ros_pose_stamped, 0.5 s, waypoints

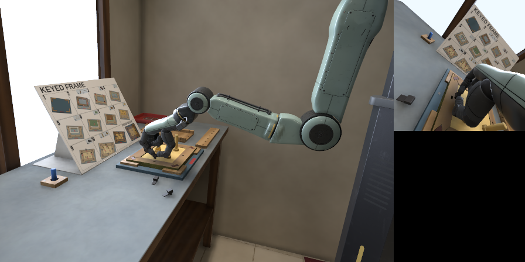R 457 389 32, 16 1 -99, 75 65 13, 1, tips 22 40 128, 24 68 131, 8 53 76, -14 51 68. Base. Camera -340 678 374, 84 -47 -28, -47 -88 7
pose: {position: {x: 0.4567, y: 0.3889, z: 0.0321}, orientation: {x: 0.416, y: 0.906, z: 0.038, w: 0.070}}
gripper: {position: 0.0013}
thumb: {thumb_x: 0.0217, thumb_y: 0.0403, thumb_z: 0.1281}
index: {index_x: 0.0244, index_y: 0.0680, index_z: 0.1308}
middle: {middle_x: 0.0083, middle_y: 0.0535, middle_z: 0.0763}
ring: {ring_x: -0.0136, ring_y: 0.0510, ring_z: 0.0680}
base: {forward: 0.0000, left: 0.0000, turn_left: 0.000}

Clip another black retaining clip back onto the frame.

pose: {position: {x: 0.4516, y: 0.3928, z: 0.0259}, orientation: {x: 0.422, y: 0.904, z: 0.013, w: 0.070}}
gripper: {position: 0.0000}
thumb: {thumb_x: 0.0225, thumb_y: 0.0459, thumb_z: 0.1261}
index: {index_x: 0.0256, index_y: 0.0619, index_z: 0.1276}
middle: {middle_x: 0.0083, middle_y: 0.0530, middle_z: 0.0765}
ring: {ring_x: -0.0136, ring_y: 0.0506, ring_z: 0.0684}
